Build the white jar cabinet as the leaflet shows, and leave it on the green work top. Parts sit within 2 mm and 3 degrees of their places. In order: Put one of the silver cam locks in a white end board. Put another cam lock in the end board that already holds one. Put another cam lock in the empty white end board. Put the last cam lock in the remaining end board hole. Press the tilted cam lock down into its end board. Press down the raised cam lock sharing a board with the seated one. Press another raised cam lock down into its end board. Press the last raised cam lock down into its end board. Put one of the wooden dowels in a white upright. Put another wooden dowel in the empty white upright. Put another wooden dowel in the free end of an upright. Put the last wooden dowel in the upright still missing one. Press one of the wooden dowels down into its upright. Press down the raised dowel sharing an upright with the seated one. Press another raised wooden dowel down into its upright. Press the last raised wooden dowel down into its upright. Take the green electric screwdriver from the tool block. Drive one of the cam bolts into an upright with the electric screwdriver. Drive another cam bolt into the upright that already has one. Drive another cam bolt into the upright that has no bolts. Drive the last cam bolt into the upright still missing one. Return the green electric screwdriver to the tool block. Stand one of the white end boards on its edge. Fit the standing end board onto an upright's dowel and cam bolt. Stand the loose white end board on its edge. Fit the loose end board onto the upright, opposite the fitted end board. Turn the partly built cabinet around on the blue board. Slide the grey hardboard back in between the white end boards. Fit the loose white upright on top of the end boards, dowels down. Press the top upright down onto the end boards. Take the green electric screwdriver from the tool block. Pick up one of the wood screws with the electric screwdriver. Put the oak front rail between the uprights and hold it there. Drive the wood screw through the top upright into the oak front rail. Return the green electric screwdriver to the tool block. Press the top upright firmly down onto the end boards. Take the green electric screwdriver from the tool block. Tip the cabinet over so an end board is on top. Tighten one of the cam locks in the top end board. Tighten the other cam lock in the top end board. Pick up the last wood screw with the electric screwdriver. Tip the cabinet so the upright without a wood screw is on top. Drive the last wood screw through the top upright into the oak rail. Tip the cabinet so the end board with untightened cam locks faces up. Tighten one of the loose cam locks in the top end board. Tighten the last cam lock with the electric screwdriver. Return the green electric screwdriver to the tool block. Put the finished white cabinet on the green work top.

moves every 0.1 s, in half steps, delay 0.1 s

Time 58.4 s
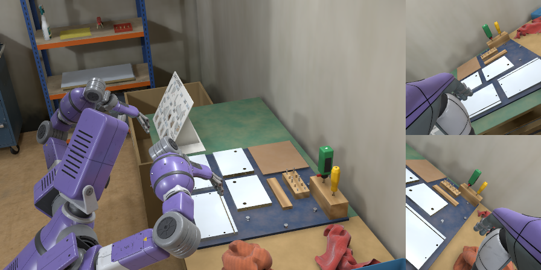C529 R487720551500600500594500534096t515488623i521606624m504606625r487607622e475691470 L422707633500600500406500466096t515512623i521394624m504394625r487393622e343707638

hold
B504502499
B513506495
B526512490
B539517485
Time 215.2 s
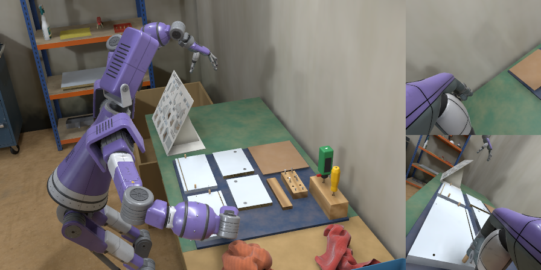C529 R505774570495594534513467593000t521544580i517548625m506543575r490540566e439716533 L489698765500600500402500480096t515512623i521394624m504394625r487393622e393666768

R500454500i500499500
R499432502
R499416502
R500408500
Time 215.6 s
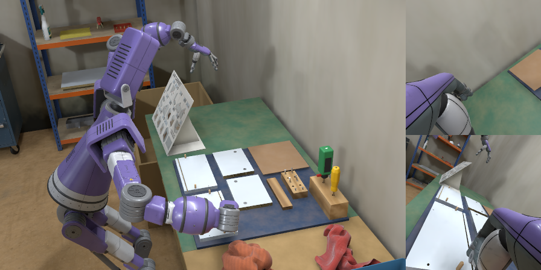C529 R505765570495594533514468594000t521544580i517548624m506543575r490540566e437711532 L490698764500600500402500480096t515512623i521394624m504394625r487393622e393666768

R503404500
R500408500
R499424502
R499448502
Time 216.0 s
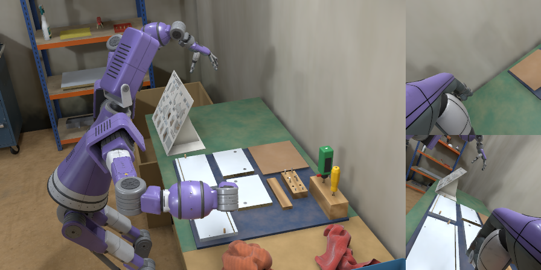C529 R505746570495594533514468594000t521544580i517547624m506543575r490540566e435705531 L490698765500600500402500480096t515512623i521394624m504394625r487393622e393666768

R500472500
hold
hold
hold
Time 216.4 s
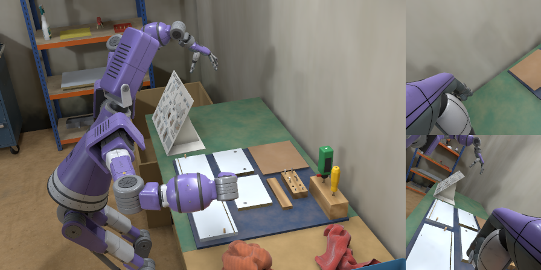C529 R505738570495594533514468594000t521544580i517547624m506544575r490540566e435704531 L490698765500600500402500480096t515512623i521394624m504394625r487393622e393666768

hold
R500502500 L500502500
R502512501e500508500 L502512501e502510501
R502528501e500518500 L502530501499500502500e505526504
R500544500e500526500 L502546501e505542507
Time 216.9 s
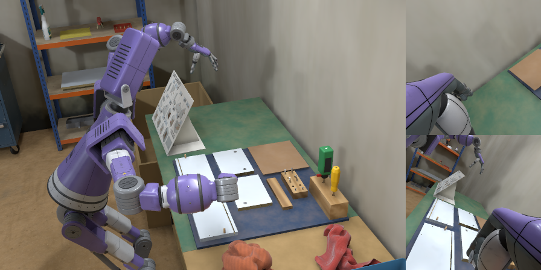C529 R505740571495594533514468594000t521544580i517547624m506544575r490540566e435704531 L490700765500600500402500480096t515512623i521394624m504394625r487393622e393667768

R500550500e500526500 L500550500e502548507
R500550500e500528500 L500548500e501550506
R501544498e500528500 L500542500e502548504
R501540498500502500500e500528500 L500540500e502546504
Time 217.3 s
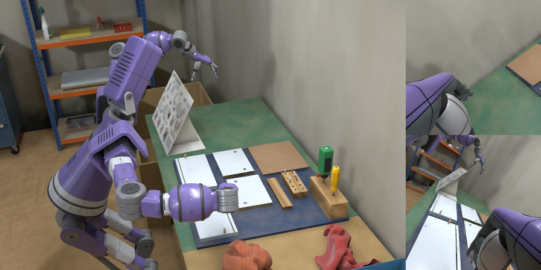C529 R505750571495594533514468594000t521544580i517547624m506544575r490540566e436710531 L490710765499600499402499480096t515512623i521394624m504394625r487393622e394676769

R500536500e500528500 L498536499e502542504
R500534500500500500500e500526500 L498536499e500542503
R499532502e500528500 L498532499e502542501
R499520502e499522502 L500518500e500530500
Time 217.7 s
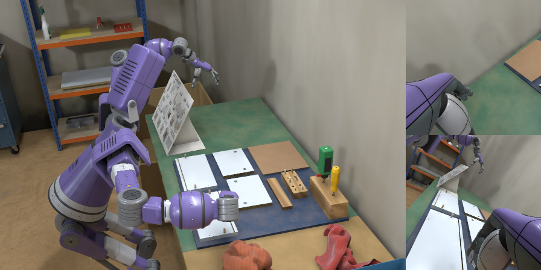C529 R505758570495594533514468594000t521544580i517547624m506544575r490540566e436716531 L490718765499600499402499480096t515512623i521394624m504394625r487393622e394686770

Re497508500 L500502500501500498500
hold
hold
hold
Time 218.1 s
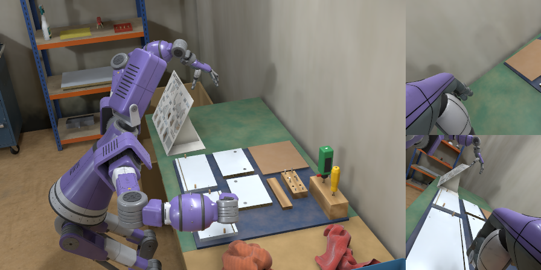C529 R505760571495594533514468594000t521544580i517547624m506544575r490540566e435718531 L490719764500600500402500480096t515512623i521394624m504394625r487393622e394689770

hold
R500496500 L499498502
R500486500501500498500e498496499 L497486500e498486499
R500476500e498488499 L498476499e497474497
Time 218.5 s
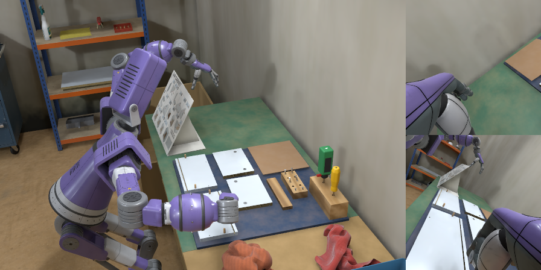C529 R505759571495594533514468594000t521544580i517547624m506544575r490540566e435718531 L490719765500600500402500480096t515512623i521394624m504394625r487393622e394689770

R501480498e500486500 L501480498e500474497
R501494498499500502500
hold
R499500502
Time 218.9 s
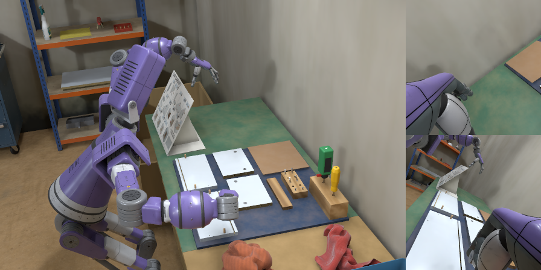C529 R505756570495594533514468594000t521544580i517547624m506544575r490540566e435716531 L490715764500600500402500480096t515512623i521394624m504394625r487393622e394685770

hold
hold
Ri500502501
Rt499500511i499512503m500500506r500500502
Rt497488533i500532504m499505524r500499518
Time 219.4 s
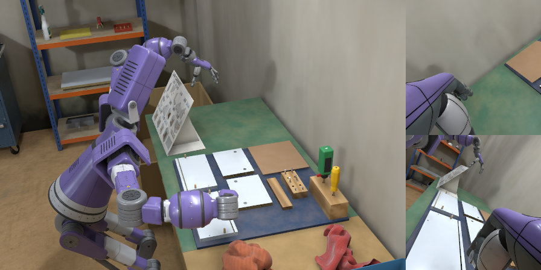C529 R505756571495594533514468594000t521544580i517548625m506544575r490540566e435716531 L490715764500600500402500480096t515512623i521394624m504394625r487393622e394685770

Rt495461543i501547501m498529544r498515543
Rt495449532i503546498m498552543r497546553
Rt497455512i504533495m498550526r497561537
Rt499475499m501538507r499551514
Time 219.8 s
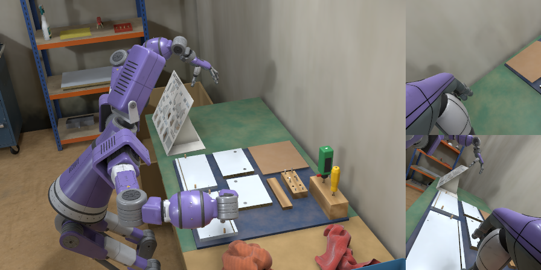C529 R505756571495594533514468594050t517513624i518588628m503568618r488552609e435716531 L490715764500600500402500480096t515512623i521394624m504394625r487393622e394685770

Rm500518500r501526500
Rr501512498
Rt499504501i501500500m500499500r500502499
R503478503500500497500t499510501i500496500m500491500r500497499
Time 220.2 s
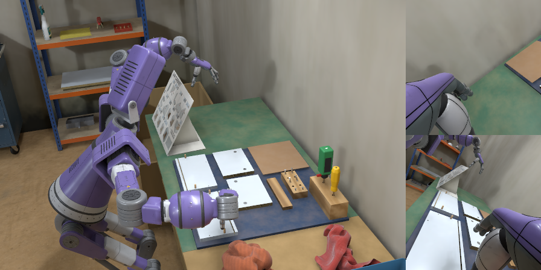C529 R505756571495594533514468594096t516489623i521603625m504605626r488605622e435716531 L490715764500600500402500480096t515512623i521394624m504394625r487393622e394685770

R509452505498500496500t500508501i500496500m500490500r500491500
R520428514496502489500t500505500m500496500r500496500
R533418522494504482500i500502499m500498500r500496500
R547432534493504474500i500504498r500498500
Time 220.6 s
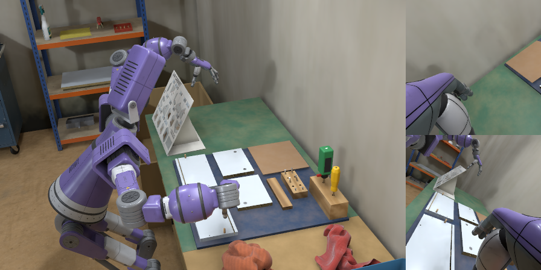C529 R508745572501595531513469594083t515498625i521595627m504597626r488598622e436717531 L490715764500600500402500480096t515512623i521394624m504394625r487393622e394685770

R559458541491506467500t500501500i500508498m500500499
R564482545488506464500t500506501i500505499m500499500
R562494544488506464500t500501500i501504498e534526515
R562500544491506464500t500499500i500500499m500499500e525522513
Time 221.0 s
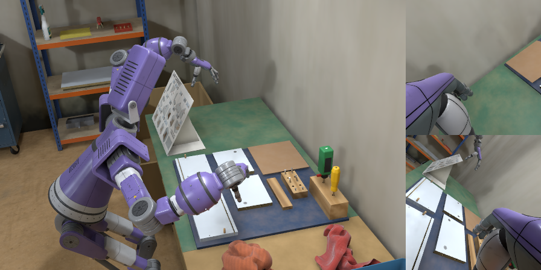C529 R520737580521595525510473596084t515499625i521600626m504596625r488596622e445728534 L490715764500600500402500480096t515512623i521394624m504394625r487393622e394685770

R564502542491506464500i500498499e527520515
R565502544489506463500i500496500
R564502545488506464500t500504500i500499500m500499500
R562504544488506464500t500500499i500498500m500501500
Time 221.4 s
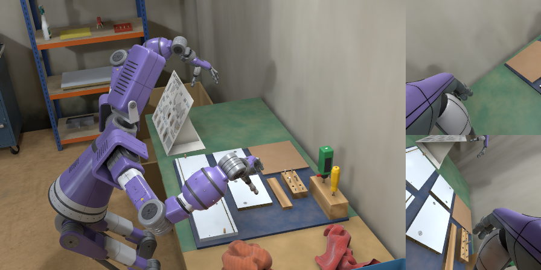C529 R536737589548586515508478597082t515498625i521597625m504595625r488596622e451732538 L490715764500600500402500480096t515512623i521394624m504394625r487393622e394685770

R562504544489506463500t500499500m500501500
R564506545489506463500
R564506545488506464500
R565506546488506464500
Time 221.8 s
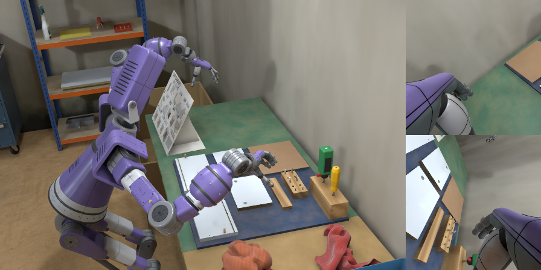C529 R550737598569572506507484598082t515498624i521595625m504596625r488596622e458738543 L490715764500600500402500480096t515512623i521394624m504394625r487393622e394685770

R565506544489506463500
R565506544489506463500
R565508544488506464500m500499500
R565506544488506464500
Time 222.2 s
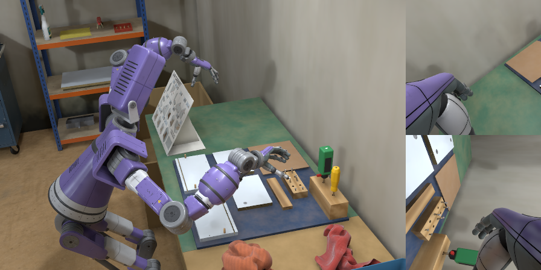C529 R564737608586552498508490599082t515498625i521595625m504596625r488596622e465744550 L490715764500600500402500480096t515512623i521394624m504394625r487393622e394685770

R568510543488508464500
R568510543489508463500
R566512542488506464500
R565532541488506467500
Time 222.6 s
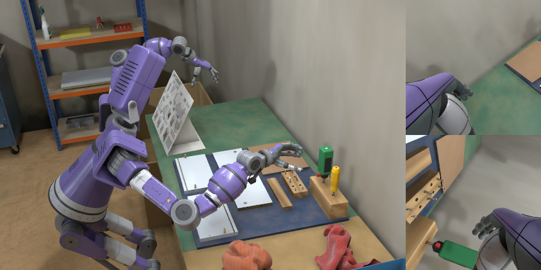C529 R579737617596527490512496599082t515498625i521595625m504595625r488596622e473750560 L490715764500600500402500480096t515512623i521394624m504394625r487393622e394685770

R560554537490506468500
R544568529492504478500
R524566515496502489500
R510544503
